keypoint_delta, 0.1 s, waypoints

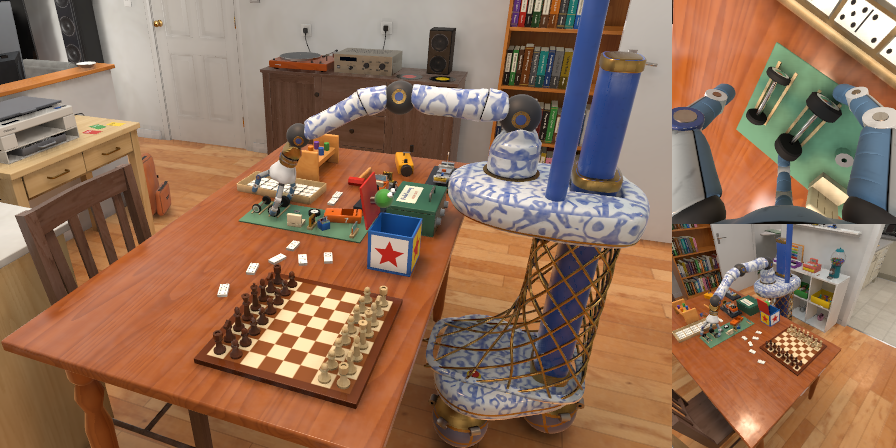R -212 714 1564, -39 91 14, 85 41 -32, 119, tips 0 -68 147, 58 34 146, -58 33 147. Base. Camera 760, 0 46 89, 100 0 0

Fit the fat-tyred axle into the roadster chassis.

R501500501514506492482492505t500511500i491494500m509495500 B501500500
